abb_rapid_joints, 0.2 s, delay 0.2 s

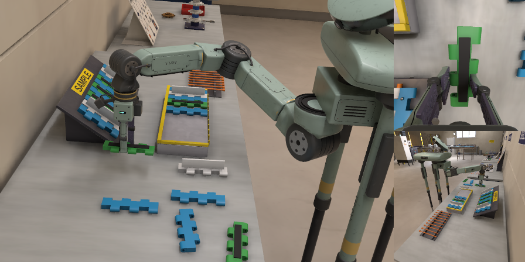R joints 56 109 -86 93 -71 93 39, 750 -72 89, 0 0 -100, 2 100 0, 37. Torso joints 619. Base. Camera 572 1105 769, -2 -88 -47, -100 -1 7
MoveAbsJ [56.3,108.6,-85.8,92.7,-71.5,93.1,38.8], vmax, fine, tool0;
g_MoveTo 36.6;
Set_torso [618.5];
Set_base [0.0,0.0,0.0];

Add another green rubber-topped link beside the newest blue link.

MoveAbsJ [71.9,108.4,-81.6,99.1,-70.7,94.8,30.1], vmax, fine, tool0;
g_MoveTo 26.7;
Set_torso [617.5];
Set_base [0.0,-0.2,0.0];
